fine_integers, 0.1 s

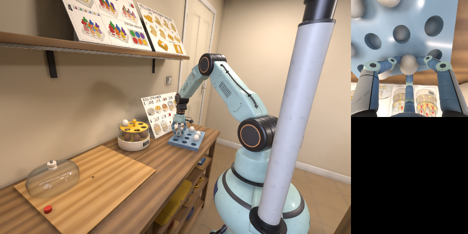R 473 -314 49, 1 -1 -100, 55 83 0, 39, tips 0 -30 147, 23 13 147, -22 13 147. Base. Camera 21 619 540, 43 -83 -34, -87 -49 8
47252,-31371,4918,9008,29991,-70,3876,0,-2969,14685,2327,1316,14657,-2235,1275,14666,0,0,0

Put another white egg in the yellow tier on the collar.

47152,-31367,5618,9013,29991,-69,2218,0,-2269,14485,1273,738,14277,-1435,875,14366,0,-18,0
